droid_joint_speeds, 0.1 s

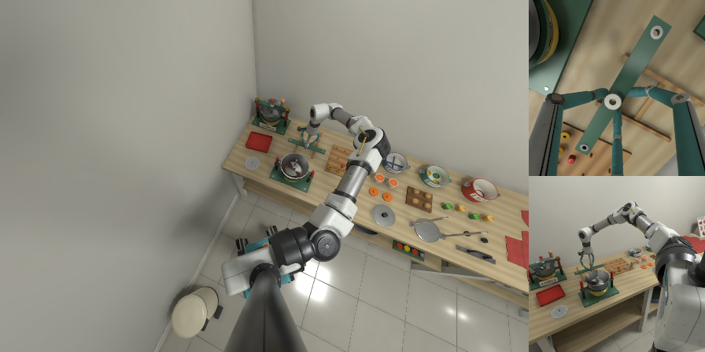R joints -63 127 26 65 -54 61 -144, 580 -502 904, -1 0 -100, 74 -68 -1, 36, tips 0 -22 201, 22 14 199, -22 14 199. Torso joints 390. Camera 50 -31 1891, 38 -12 -92, -32 -95 0

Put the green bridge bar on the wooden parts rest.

[0.00, 0.29, -0.63, -0.10, 0.73, -0.31, -0.35, 0.88, 0.000, 0.000, 0.000, 0.000, 0.000, 0.000, 0.000, 0.000, 0.000, 0.006]
